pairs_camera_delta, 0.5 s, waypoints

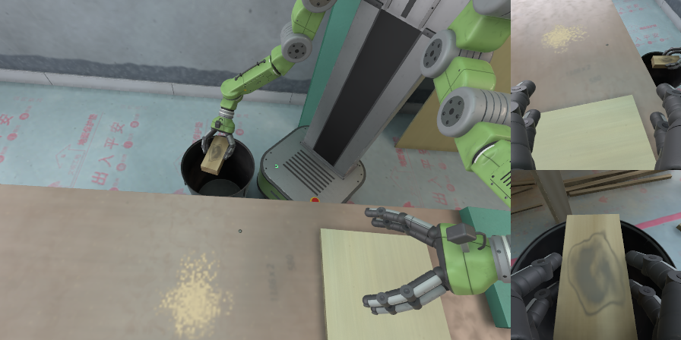R -160 -72 1114, -28 93 24, -95 -31 8, 68, tips 18 -44 146, 18 40 147, -18 40 147, -18 -44 147. L 199 144 448, -78 18 60, 25 -78 57, 126, tips 18 74 147, 18 -74 147, -18 -74 147, -18 74 147. Camera 1404, 9 -50 -86

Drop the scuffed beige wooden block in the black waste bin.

R: position x=+2 y=-13 z=-19 grip=+33 thumb thumb_x=+0 thumb_y=-17 thumb_z=+0 index index_x=+0 index_y=+20 index_z=+0 middle middle_x=+0 middle_y=+19 middle_z=+0 ring ring_x=+0 ring_y=-17 ring_z=+0 | L: position x=+0 y=+1 z=+0 rotation rx=+0.0 ry=+0.0 rz=+0.0
